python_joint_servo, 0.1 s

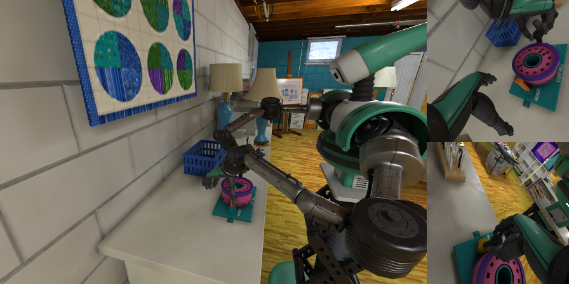R joints 93 4 -106 66 112 -111 -159, 423 -27 109, -1 0 -100, -76 -65 0, 25, tips 15 27 125, 24 67 125, 6 68 126, -10 41 66, -21 39 59. L joints 40 69 -41 119 73 -61 2, 448 216 134, 0 1 -100, -77 63 1, 96, tips 15 17 120, 21 -111 122, 4 -112 123, -12 -112 118, -28 -109 99. Torso joints 355. Base. Camera 303 800 548, 28 -90 -34, -96 -29 -1
right.servo_j([1.631, 0.067, -1.856, 1.149, 1.950, -1.934, -2.770])
right.gripper.move(0.025)
right.move_thumb(0.015, 0.027, 0.125)
right.move_index(0.024, 0.067, 0.125)
right.move_middle(0.006, 0.068, 0.126)
right.move_ring(-0.010, 0.041, 0.066)
right.move_little(-0.021, 0.039, 0.059)
left.servo_j([0.699, 1.202, -0.714, 2.075, 1.278, -1.058, 0.040])
left.gripper.move(0.096)
left.move_thumb(0.015, 0.017, 0.120)
left.move_index(0.021, -0.111, 0.122)
left.move_middle(0.004, -0.112, 0.123)
left.move_ring(-0.012, -0.112, 0.118)
left.move_little(-0.028, -0.109, 0.099)
torso.move(0.355)
base.move(0.000, 0.000, 0.000)

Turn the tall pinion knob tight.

right.gripper.move(0.009)
right.move_thumb(0.016, 0.040, 0.121)
right.move_index(0.023, 0.061, 0.124)
right.move_middle(0.006, 0.059, 0.123)
right.move_ring(-0.010, 0.041, 0.063)
right.move_little(-0.021, 0.039, 0.056)
left.servo_j([0.699, 1.203, -0.714, 2.075, 1.278, -1.057, 0.040])
left.move_middle(0.004, -0.111, 0.123)
left.move_ring(-0.013, -0.112, 0.119)
